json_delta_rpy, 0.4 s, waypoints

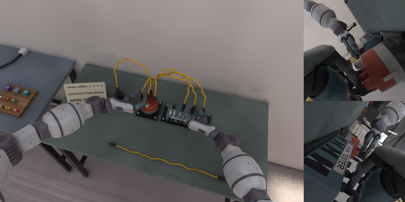R 824 -184 120, 94 34 0, -34 94 1, 14, tips 21 41 153, 34 76 154, 8 75 154. L 817 107 140, 89 -45 1, 45 89 0, 15, tips 21 -41 153, 34 -77 154, 9 -76 154. Camera 143 -172 1149, 53 17 -83, 29 -96 -2

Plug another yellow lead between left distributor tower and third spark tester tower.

{"right": {"position": {"x": -2.2, "y": -1.2, "z": -2.4}, "rotation": {"roll": 0.0, "pitch": 0.3, "yaw": 0.0}, "grip": 0.16, "thumb": {"thumb_x": 0.5, "thumb_y": -3.2, "thumb_z": 0.6}, "index": {"index_x": 0.0, "index_y": 1.0, "index_z": 0.0}, "middle": {"middle_x": 0.8, "middle_y": 1.4, "middle_z": 0.3}}, "left": {"position": {"x": -2.9, "y": 1.6, "z": -2.8}, "rotation": {"roll": 0.1, "pitch": 0.2, "yaw": 0.0}, "grip": 0.15, "thumb": {"thumb_x": -0.1, "thumb_y": 2.0, "thumb_z": 1.0}, "index": {"index_x": -1.2, "index_y": -0.3, "index_z": 0.0}, "middle": {"middle_x": 0.0, "middle_y": -1.0, "middle_z": 0.0}}}
